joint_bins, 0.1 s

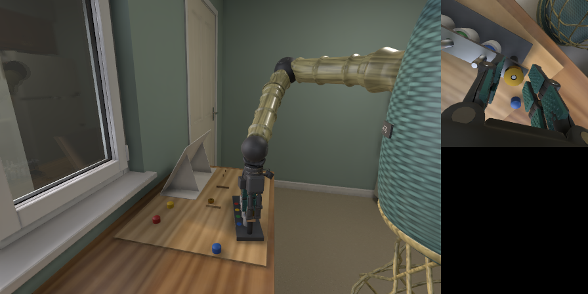R joints 97 40 49 128 -110 -58 57, 509 -131 126, 0 0 -100, -57 82 0, 40. Torso joints 824. Base. Camera 332 539 563, 39 -88 -28, -91 -41 1

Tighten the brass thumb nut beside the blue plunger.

132 125 122 128 128 133 90 91 128 128 128 128
